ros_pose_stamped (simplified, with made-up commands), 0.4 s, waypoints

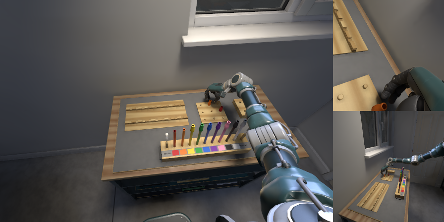R 661 -376 65, 0 0 -100, 87 49 0, 23, tips 15 28 124, 24 66 125, 6 66 126, -10 40 66, -22 40 59. Base. Head -10 52. Camera 128 -18 716, 60 -11 -79, -17 -98 0
pose: {position: {x: 0.6615, y: -0.3760, z: 0.0645}, orientation: {x: -0.503, y: -0.864, z: 0.000, w: 0.001}}
gripper: {position: 0.0230}
thumb: {thumb_x: 0.0149, thumb_y: 0.0281, thumb_z: 0.1244}
index: {index_x: 0.0242, index_y: 0.0661, index_z: 0.1255}
middle: {middle_x: 0.0058, middle_y: 0.0662, middle_z: 0.1256}
ring: {ring_x: -0.0098, ring_y: 0.0403, ring_z: 0.0660}
little: {little_x: -0.0217, little_y: 0.0396, little_z: 0.0593}
base: {forward: 0.0000, left: 0.0000, turn_left: 0.000}
head: {pan: -0.176, tilt: 0.908}

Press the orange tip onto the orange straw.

pose: {position: {x: 0.6617, y: -0.3757, z: 0.0525}, orientation: {x: -0.503, y: -0.864, z: 0.000, w: 0.000}}
gripper: {position: 0.0227}
thumb: {thumb_x: 0.0145, thumb_y: 0.0288, thumb_z: 0.1244}
index: {index_x: 0.0242, index_y: 0.0662, index_z: 0.1255}
middle: {middle_x: 0.0058, middle_y: 0.0658, middle_z: 0.1256}
ring: {ring_x: -0.0099, ring_y: 0.0404, ring_z: 0.0657}
little: {little_x: -0.0215, little_y: 0.0396, little_z: 0.0593}
base: {forward: 0.0000, left: -0.0001, turn_left: 0.000}
